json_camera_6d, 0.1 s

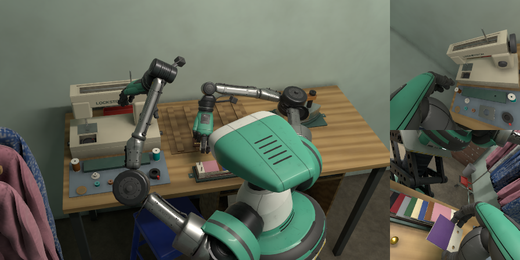R 42 58 1592, -7 75 66, -9 65 -75, 51, tips 15 14 124, 24 80 125, 7 80 125, -10 43 56, -22 41 51. L -170 -72 1306, -4 74 67, 80 43 -43, 96, tips 15 12 123, 21 -106 124, 4 -106 125, -13 -107 122, -28 -104 102. Base. Camera 1986, 4 -74 -67
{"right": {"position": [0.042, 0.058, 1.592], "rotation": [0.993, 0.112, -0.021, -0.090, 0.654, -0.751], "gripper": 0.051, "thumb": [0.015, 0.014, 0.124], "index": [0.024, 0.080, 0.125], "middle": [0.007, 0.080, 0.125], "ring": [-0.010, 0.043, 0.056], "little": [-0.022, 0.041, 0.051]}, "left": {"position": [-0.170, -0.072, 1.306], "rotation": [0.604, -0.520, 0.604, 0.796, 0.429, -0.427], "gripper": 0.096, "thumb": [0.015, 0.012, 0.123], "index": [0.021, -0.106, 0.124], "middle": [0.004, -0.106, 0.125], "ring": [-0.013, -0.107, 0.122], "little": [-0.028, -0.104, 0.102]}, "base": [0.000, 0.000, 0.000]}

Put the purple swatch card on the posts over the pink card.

{"right": {"position": [0.036, 0.077, 1.570], "rotation": [0.998, 0.044, 0.050, 0.009, 0.656, -0.755], "gripper": 0.036, "thumb": [0.016, 0.030, 0.123], "index": [0.023, 0.072, 0.124], "middle": [0.006, 0.072, 0.123], "ring": [-0.011, 0.043, 0.055], "little": [-0.021, 0.041, 0.052]}, "left": {"position": [-0.171, -0.073, 1.307], "rotation": [0.604, -0.520, 0.604, 0.796, 0.429, -0.427], "gripper": 0.096, "thumb": [0.015, 0.012, 0.123], "index": [0.021, -0.106, 0.124], "middle": [0.004, -0.106, 0.125], "ring": [-0.013, -0.107, 0.122], "little": [-0.028, -0.104, 0.102]}, "base": [0.000, 0.000, 0.000]}
